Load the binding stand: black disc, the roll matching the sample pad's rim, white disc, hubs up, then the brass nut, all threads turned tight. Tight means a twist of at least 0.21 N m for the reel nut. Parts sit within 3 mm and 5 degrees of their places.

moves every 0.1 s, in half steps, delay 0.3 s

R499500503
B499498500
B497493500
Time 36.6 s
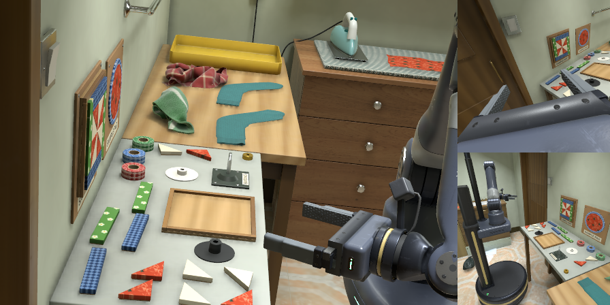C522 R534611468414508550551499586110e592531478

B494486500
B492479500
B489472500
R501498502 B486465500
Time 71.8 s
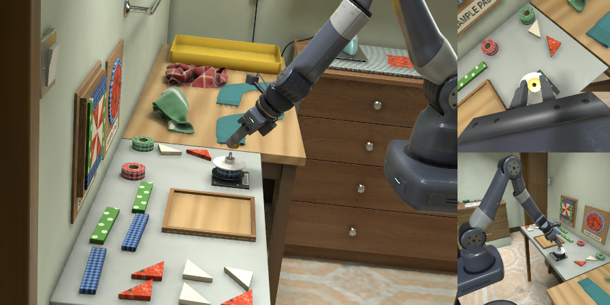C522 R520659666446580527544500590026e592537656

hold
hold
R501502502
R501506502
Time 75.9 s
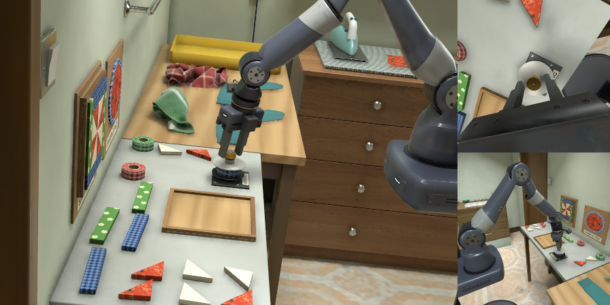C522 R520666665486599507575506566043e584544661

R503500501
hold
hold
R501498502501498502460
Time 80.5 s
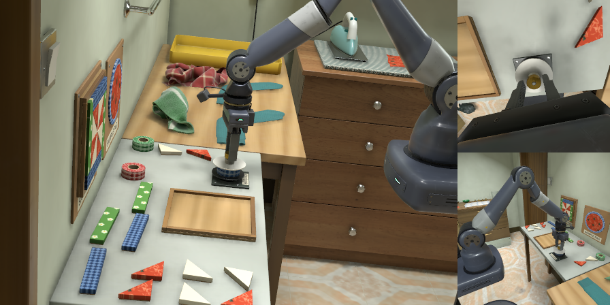C522 R521667664501600499485501599037e580547664

R502498499498394501500
R500498500498392501500
R501498502500394500500
R501498502500394500500
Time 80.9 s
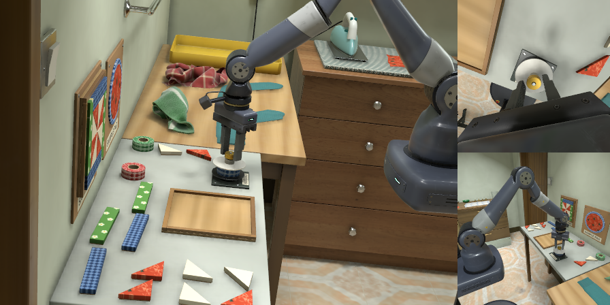C522 R521667664501600500434501575037e580548664

R503498501498394501500
R503498501498392501500
R501498502500394500500
R501500502500394500500
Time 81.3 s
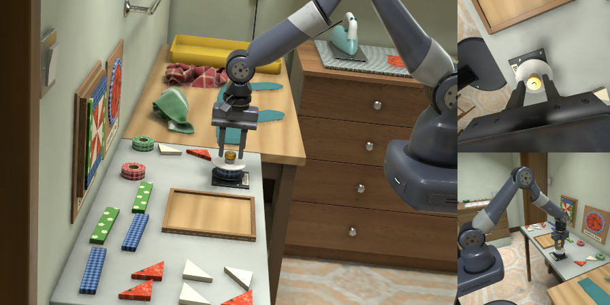C522 R521667664501600500400501494037e580548663

R503500501499394498500
R503498501500394500500
R500498500500394500500
R500498500500394500500
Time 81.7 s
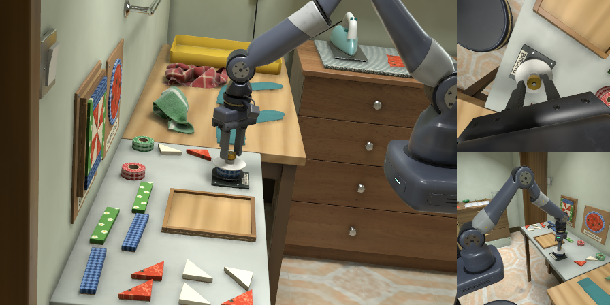C522 R521667664501600500436500423037e580547664

R503500501500392500500
R503498501500396500500
R500498500500394500500
R500498500500394500500
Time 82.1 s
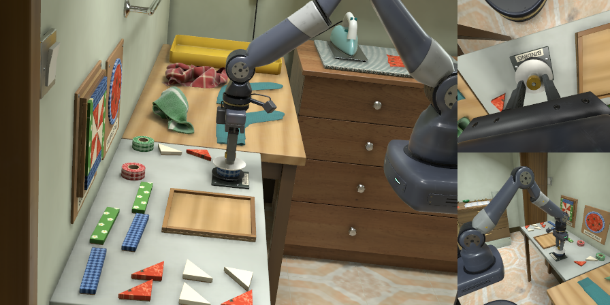C522 R521667664501600500512500401037e580548663

R503498501499394498500
R503498501497392499500
R501500502498392501500
R503500501500394500500
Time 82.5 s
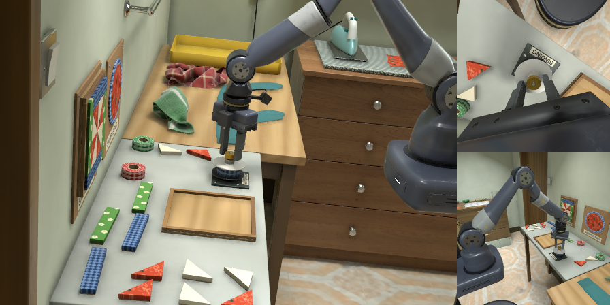C522 R521667664500600501573500432037e580548663

R503498501500428500500
R501498502500470500500
R501498502
hold
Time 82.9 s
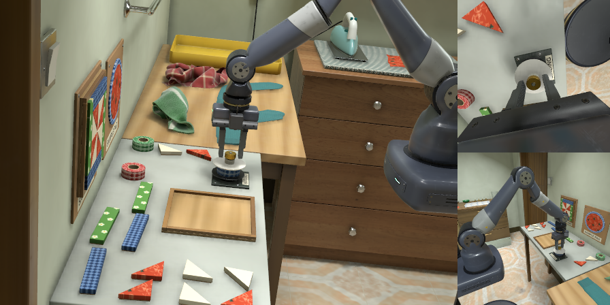C522 R521667664501600500599499517037e580548663

R502498499500500500462
hold
hold
hold
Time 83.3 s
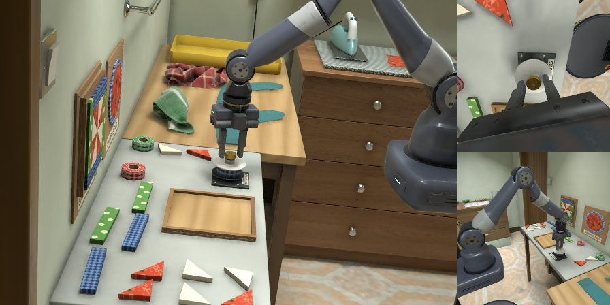C522 R521667664501600500596499530037e580548664

R503500501498502501500
R503500501500532500500
R501500502500576500500
R501500502501602502500
